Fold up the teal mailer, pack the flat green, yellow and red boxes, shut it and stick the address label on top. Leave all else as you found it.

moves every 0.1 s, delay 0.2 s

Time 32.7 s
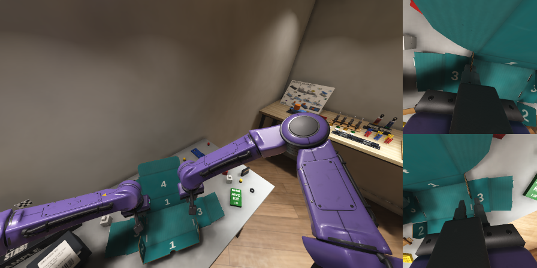C536 R490645327496599510595501531022e564548318 L436659320492596526595500531002e380574257

R511508467495500498500
R507506479
R503503490
R501501497
L500506498498501500500
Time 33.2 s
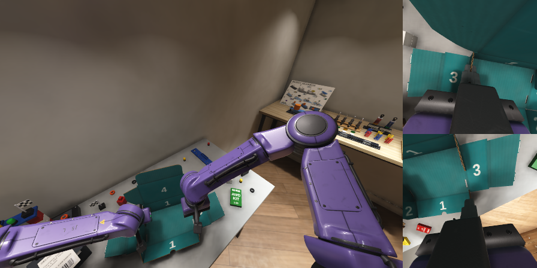C536 R495648311500600500595500531000e565547318 L437661318487590541595500531002e379576255

hold
hold
hold
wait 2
R499506499 L500506499501500500500
R499511497 L499507500504500501500
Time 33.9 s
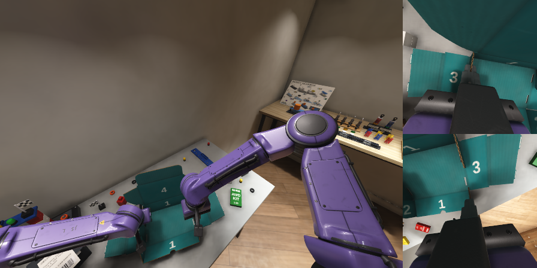C536 R495648310500600500595500531000e565547318 L437661317487590542595500531002e379576255

R499513497 L499507500506500502500
R499511500 L499506500505500502500
R497507508
R495503515e500507503 L500505500
R494504521
